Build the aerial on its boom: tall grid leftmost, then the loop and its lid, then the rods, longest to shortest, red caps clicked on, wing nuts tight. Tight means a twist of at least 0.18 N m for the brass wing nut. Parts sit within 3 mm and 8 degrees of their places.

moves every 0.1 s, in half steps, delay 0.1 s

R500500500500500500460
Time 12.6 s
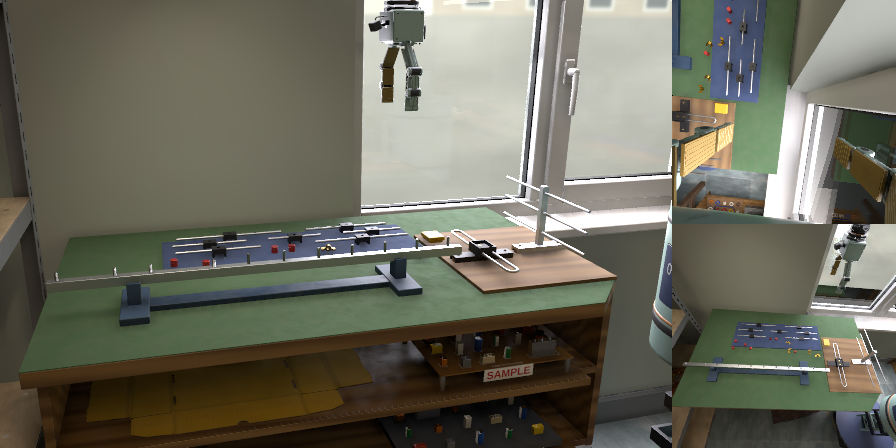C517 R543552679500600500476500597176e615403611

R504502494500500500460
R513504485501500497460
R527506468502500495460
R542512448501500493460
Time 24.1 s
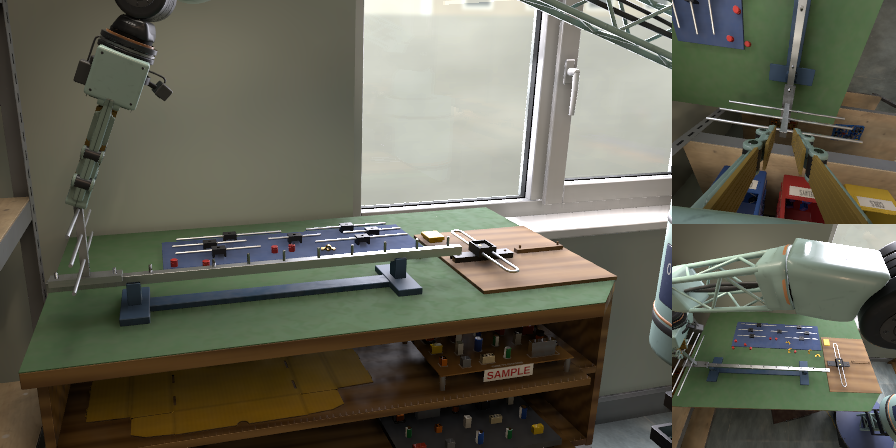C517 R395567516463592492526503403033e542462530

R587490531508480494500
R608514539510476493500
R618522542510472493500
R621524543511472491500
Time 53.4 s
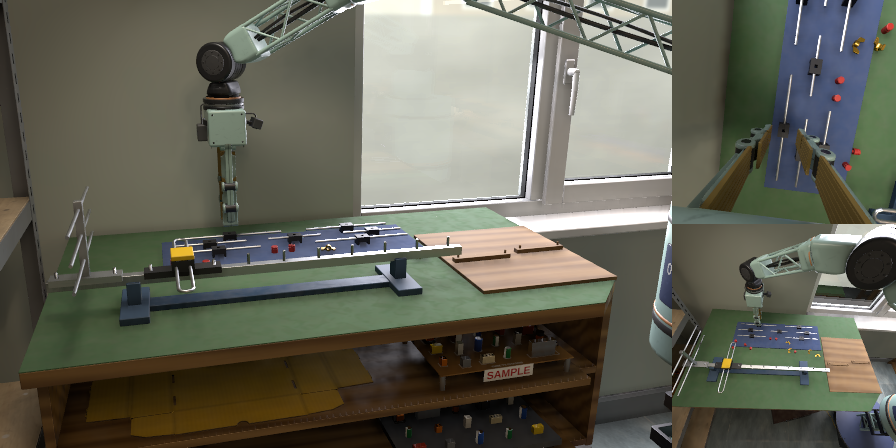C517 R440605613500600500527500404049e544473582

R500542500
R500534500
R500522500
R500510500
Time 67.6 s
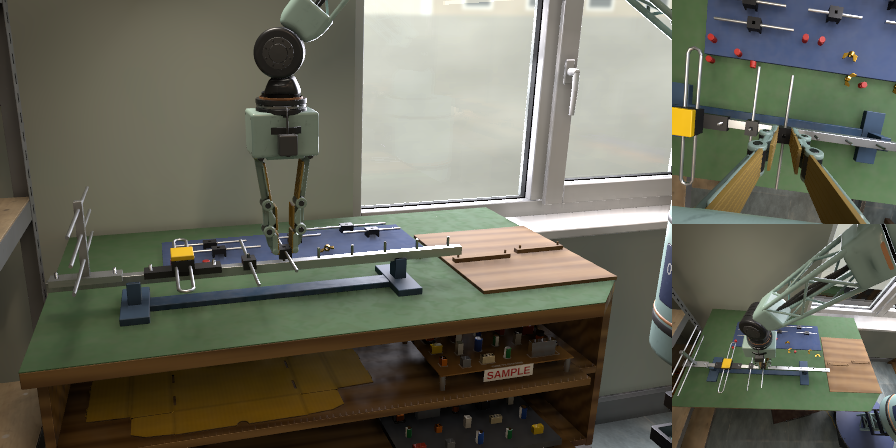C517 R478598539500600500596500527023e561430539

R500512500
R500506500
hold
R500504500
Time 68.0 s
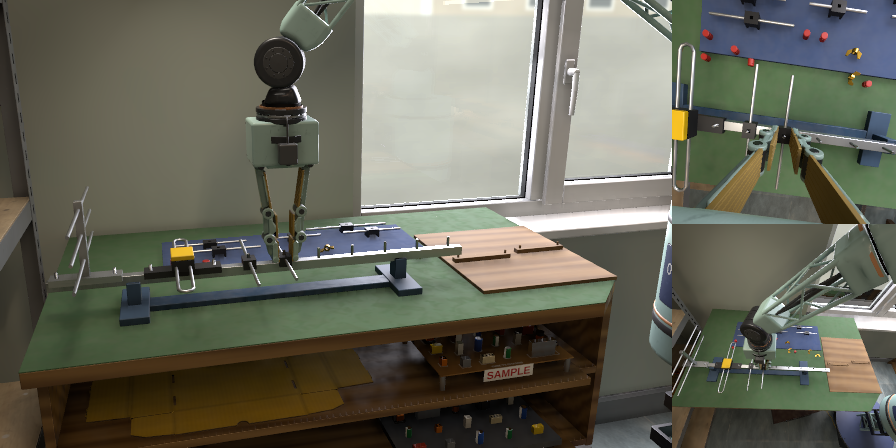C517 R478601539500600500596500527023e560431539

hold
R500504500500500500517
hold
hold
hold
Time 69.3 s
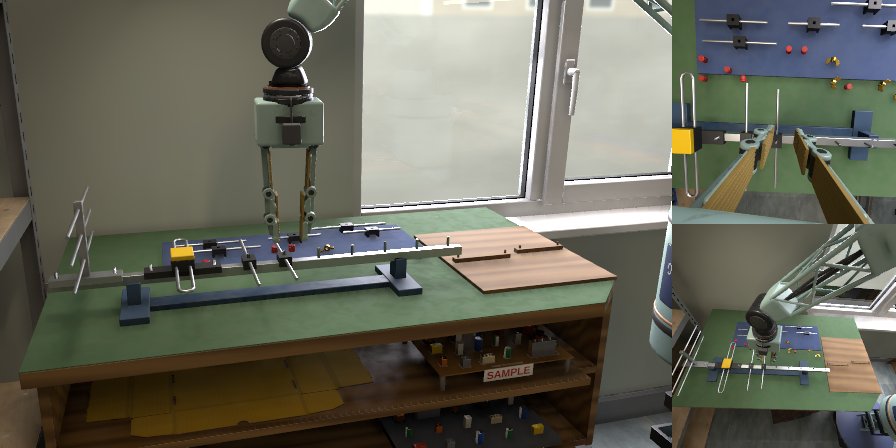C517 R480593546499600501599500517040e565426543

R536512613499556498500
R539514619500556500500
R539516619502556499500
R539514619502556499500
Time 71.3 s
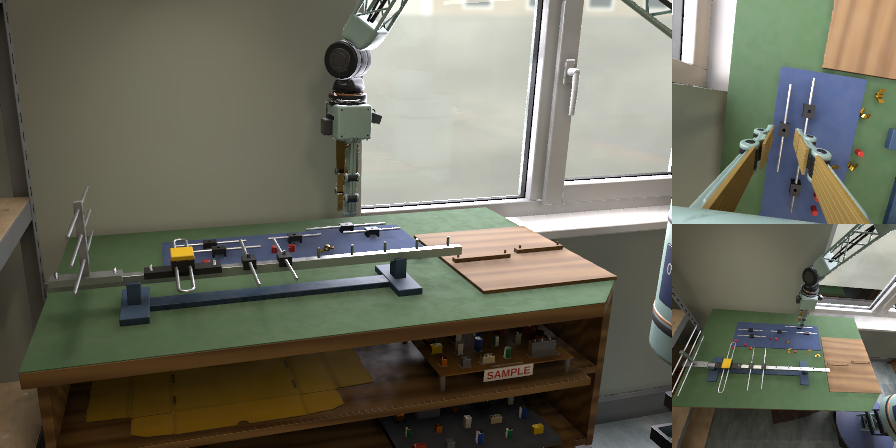C517 R509604632500600500528500404040e576429598

hold
R500510500
R500524500
R500538500
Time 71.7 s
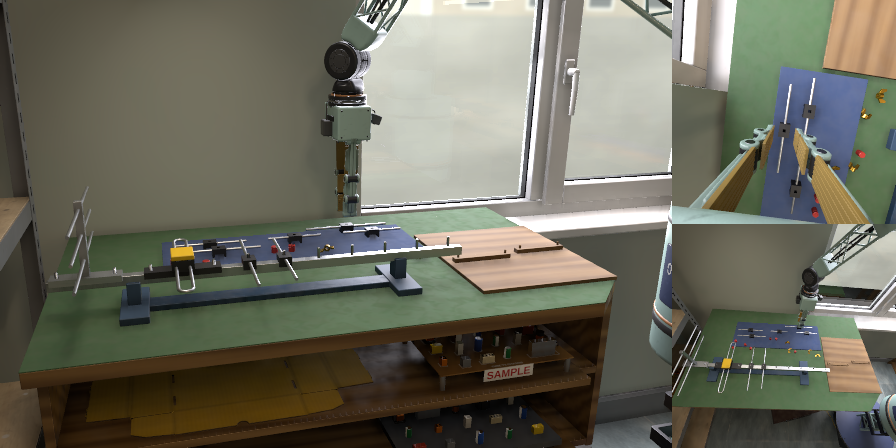C517 R509606632500600500528500404040e575429598

R502542499
R502536499
R500522500
R500508500
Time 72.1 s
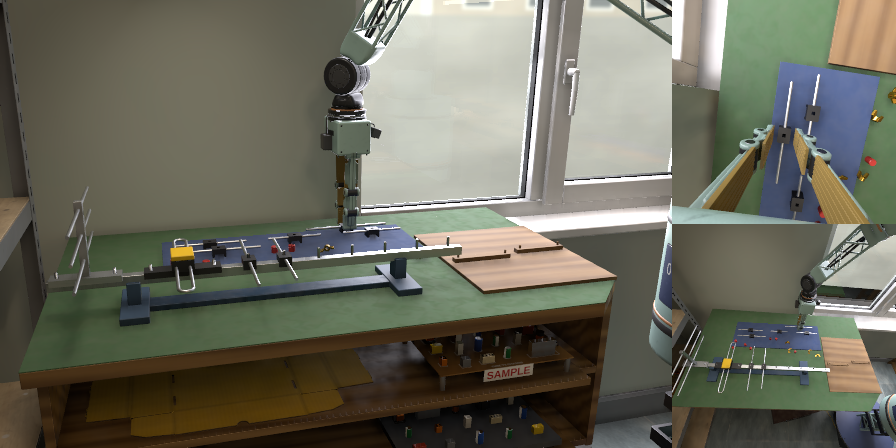C517 R509613632500600500528500404040e572434600

hold
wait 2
R500500500500500500460
hold
hold
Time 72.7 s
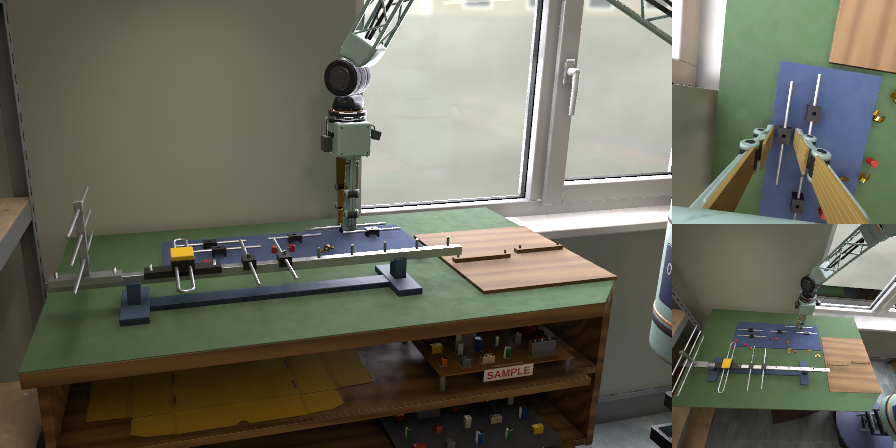C517 R509614632500600500528500404040e572435600

hold
hold
hold
R499494498
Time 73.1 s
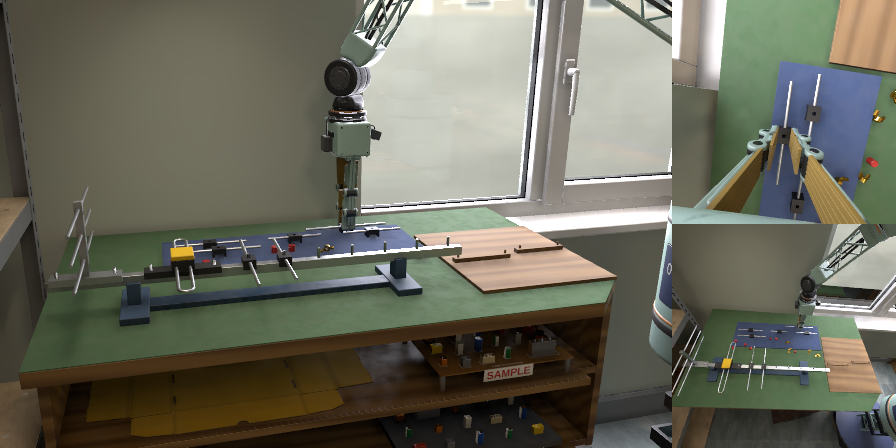C517 R509614632500600500528500404023e572435600

R498482496
R499468489500498500500
R496462478500492500500
R491462456500478500500
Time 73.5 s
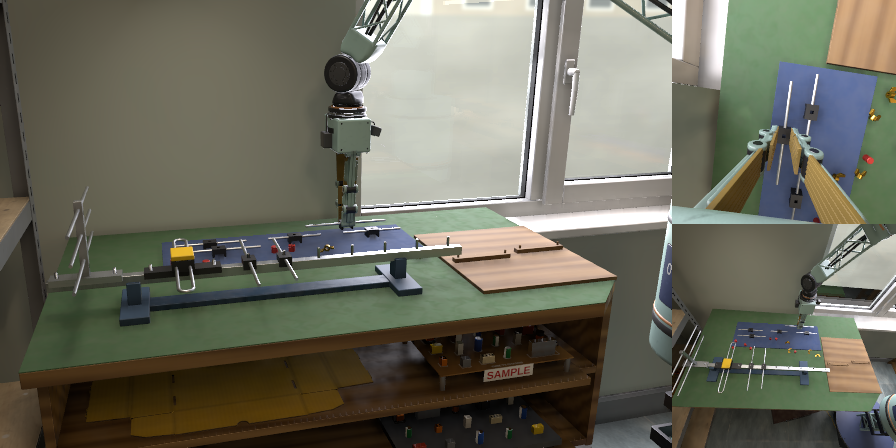C517 R508612631500600500528500404023e573433599

R485468430499460498500
R480470404499448498500
R477470387499440498500
R475472379500436500500
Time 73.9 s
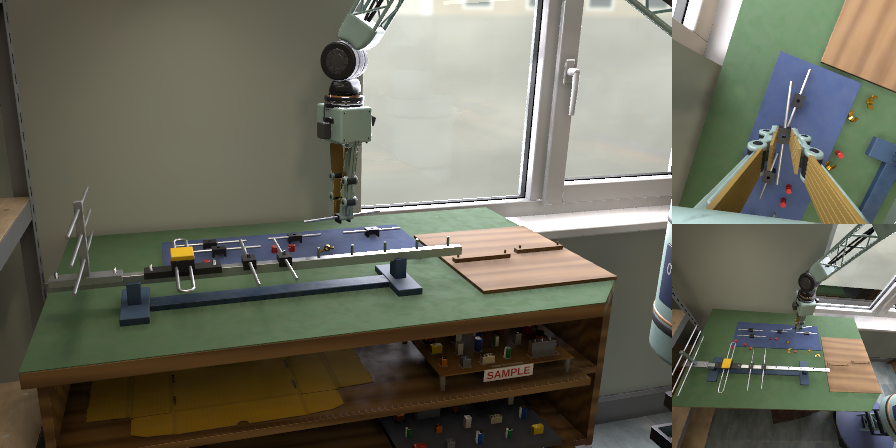C517 R506603617500600500552500415023e574426589

R475470377497434499500
R474470376497436499500
R474472376497436499500
R474474376496436500500
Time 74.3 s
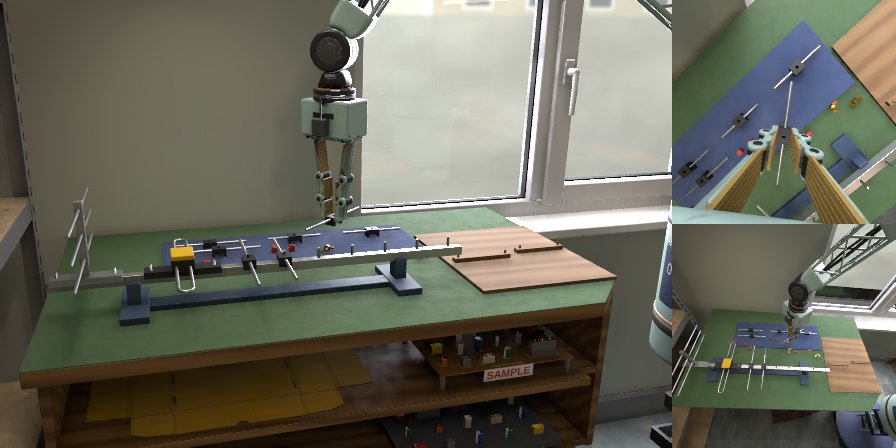C517 R501598595500600502582501443023e572421571

R476476377496436500500
R476478381496438500500
R478480389497444499500
R480484408497452499500
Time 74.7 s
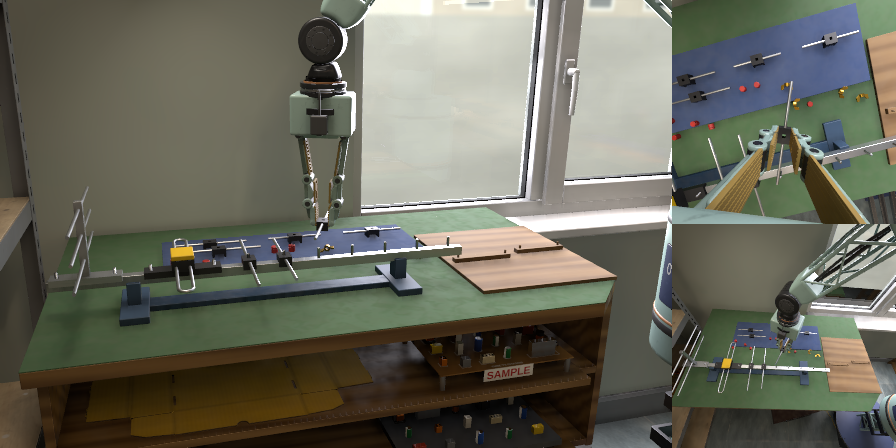C517 R496592569500600501599500487023e572418555

R484490426496460500500
R487492449496472500500
R492496468496484500500
R497500484497492499500
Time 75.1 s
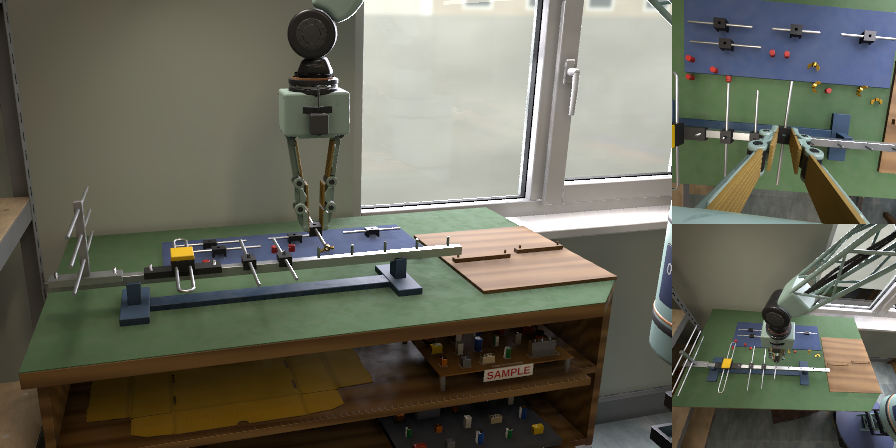C517 R492589549500600501597500523023e571418545

R499502494498496501500
R499504498
R500504500
R500504500
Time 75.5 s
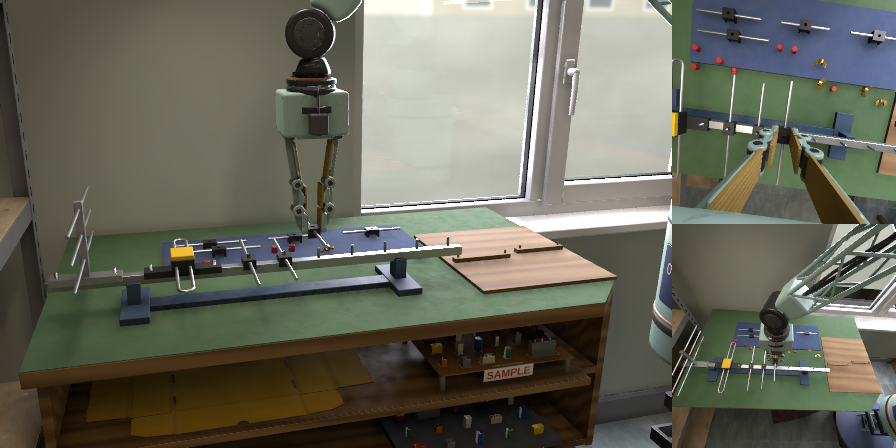C517 R491589547500600500596500527023e571418544

hold
hold
R506506495
R512512488
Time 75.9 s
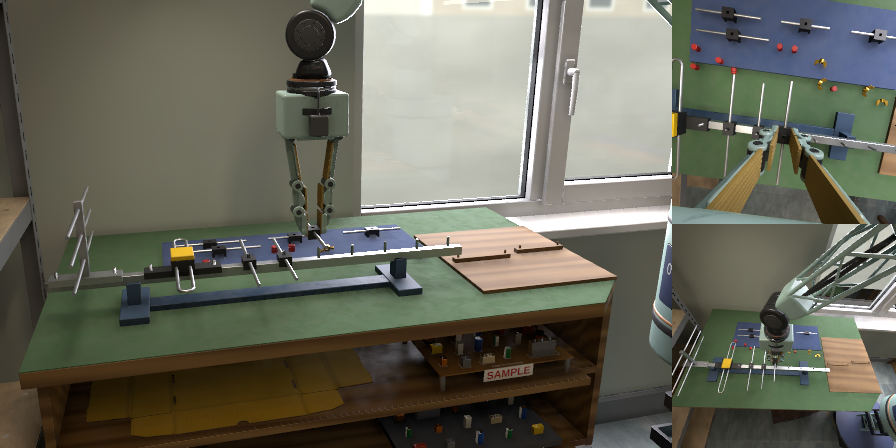C517 R491590547500600500596500527023e571418544

R515518484
R513522485
R508526490
R503530497
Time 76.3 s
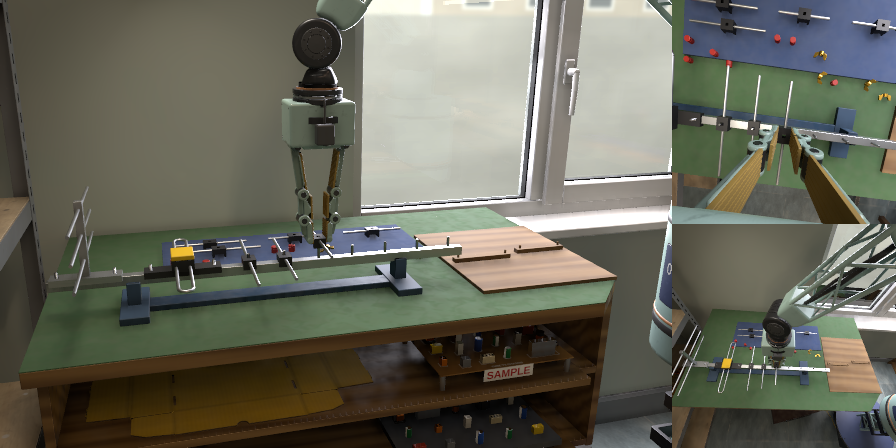C517 R494594544500600500596500527023e570419542

R500528500
R500528500
R500522500
R500514500
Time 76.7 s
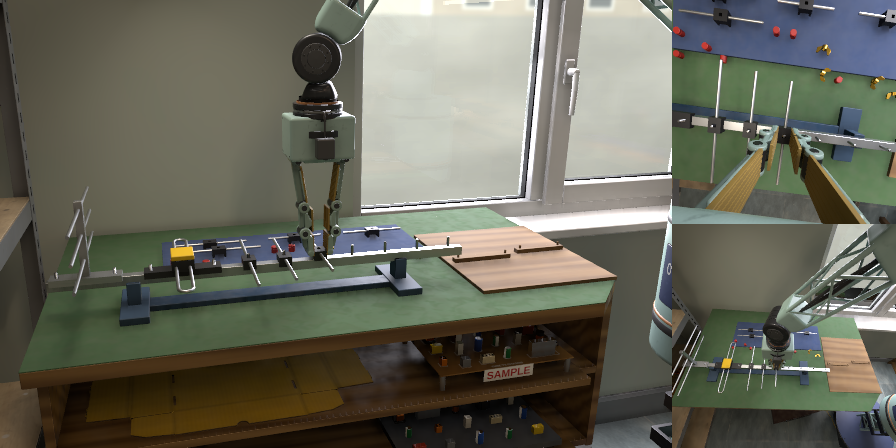C517 R494600544500600500596500527023e567422542

R500506500
hold
hold
R500504500501500502511
hold
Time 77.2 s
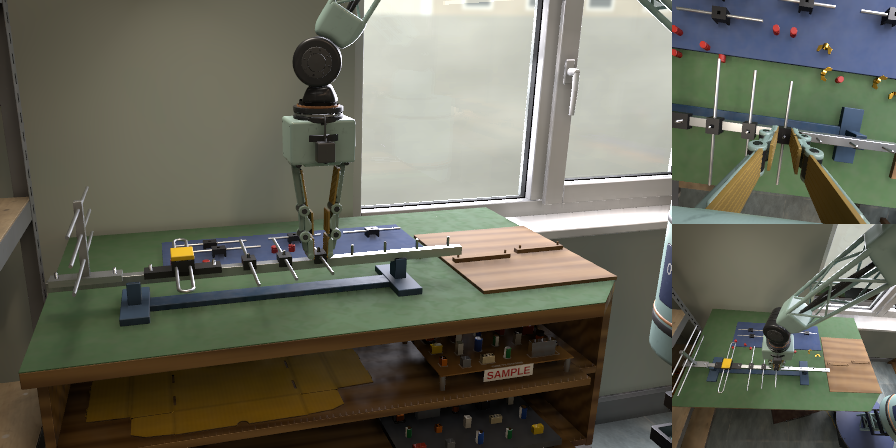C517 R494601544500600500596500527023e567423542

R500504500500500500500
hold
hold
hold
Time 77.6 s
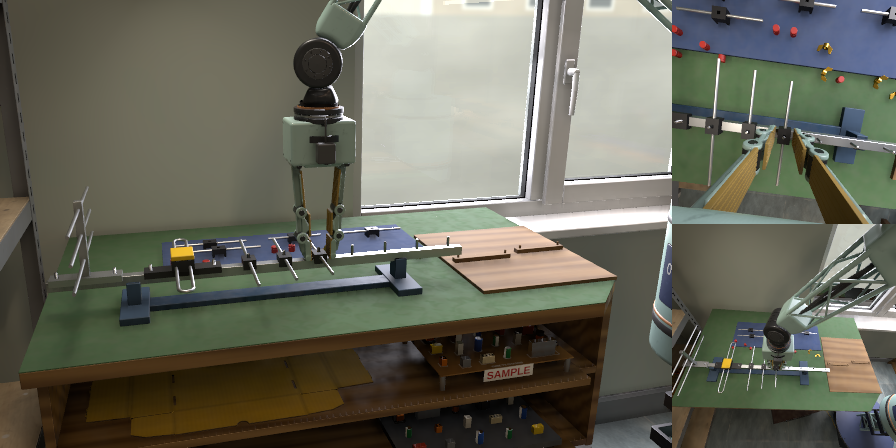C517 R494601544500600500596500527034e566423542

R500492500
R498478501
R495466504
R487460510500502500500
R477462517500512500500
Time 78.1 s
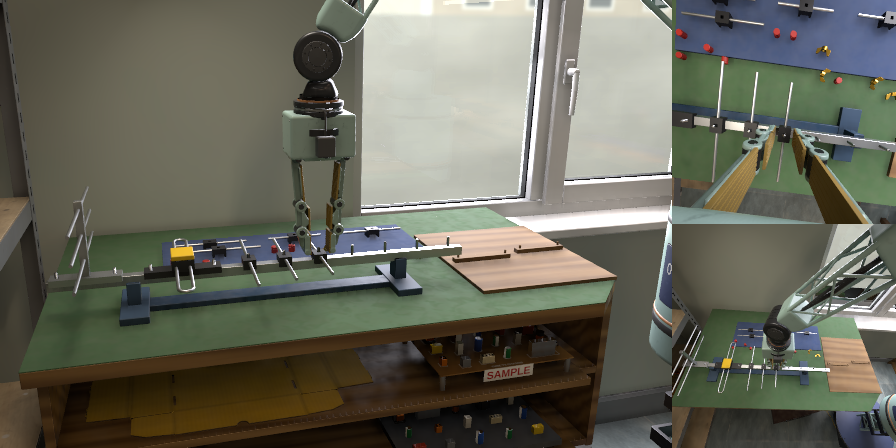C517 R494597544500600500596500527034e568421542

R469472523500528500500
R454488534500544500500
R436502552500558500500
R419508564500566500500
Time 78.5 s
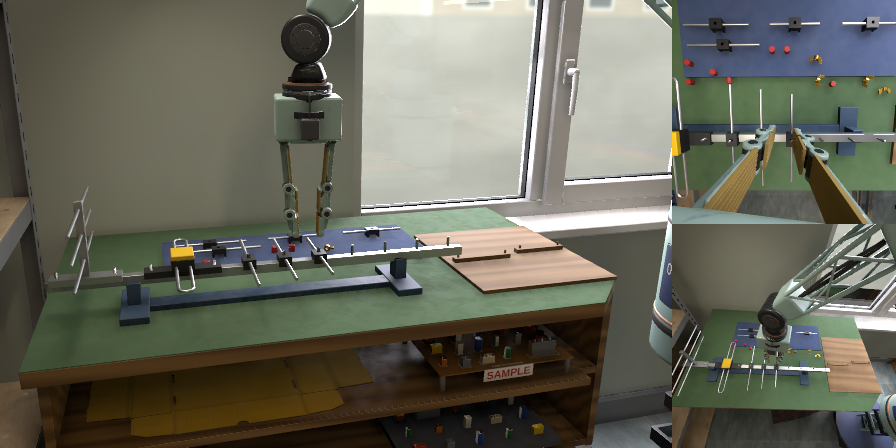C517 R489591548500600500599500513034e568421545

R413510569500570500500
R415510565501568502500
R422510560502566504500
R435510550502558504500
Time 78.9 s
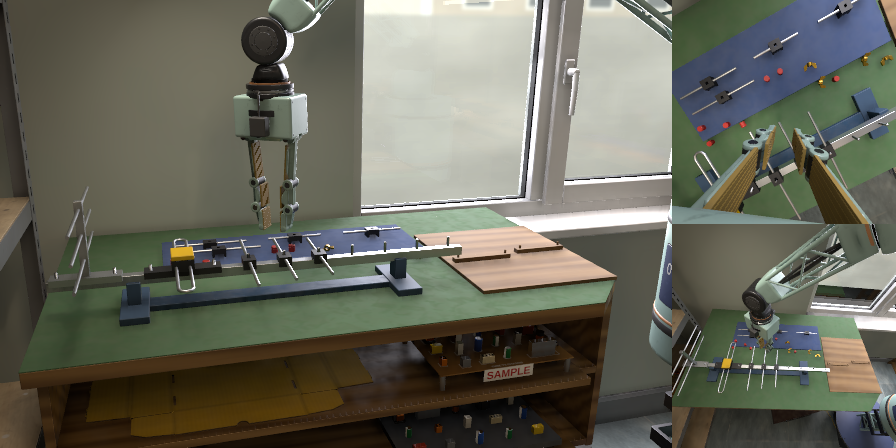C517 R472592561502600500594498465034e559433553

R449508537502548504500
R461506529503536505500
R467504524503524505500
R468504526502516504500
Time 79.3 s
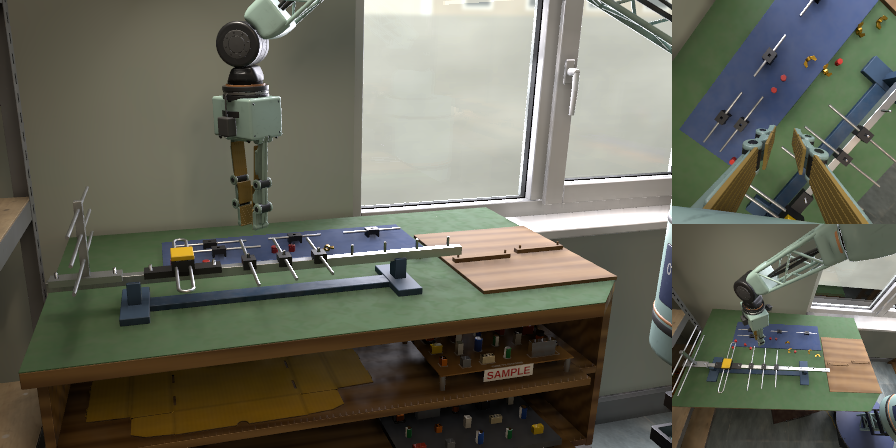C517 R459594571502600499573498431034e554443559

R464510527501512502500
R464514527501512502500
R467516524502516504500
R468518526502524504500
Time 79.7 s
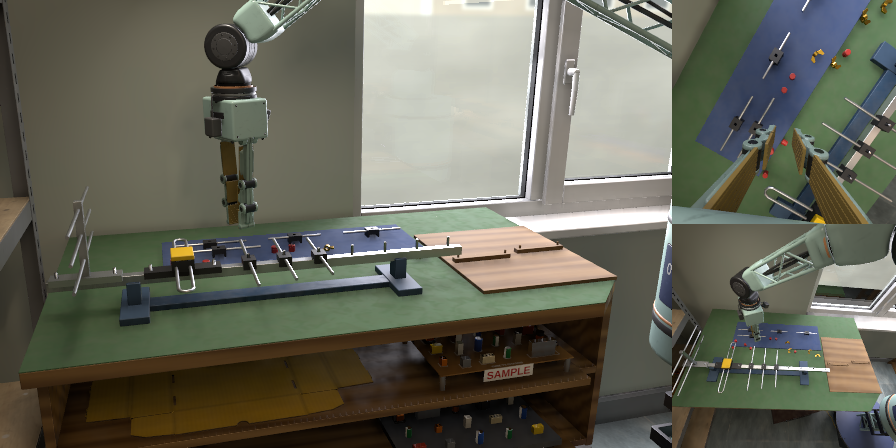C517 R452596576501600500564499423034e550450562

R463522530501536502500
R458526533501540502500
R459526530501538502500
R467520524501530502500
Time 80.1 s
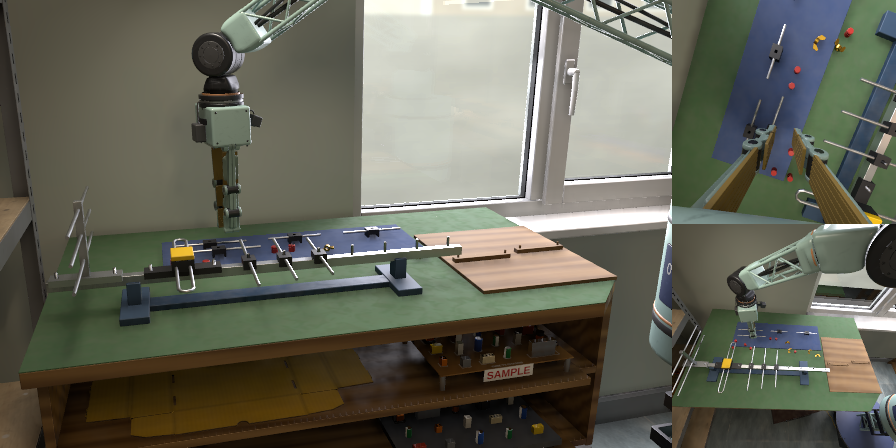C517 R444600583501600500543499410034e545460565

R475516518501520502500
R487510510502510504500
R495504504
R498502501
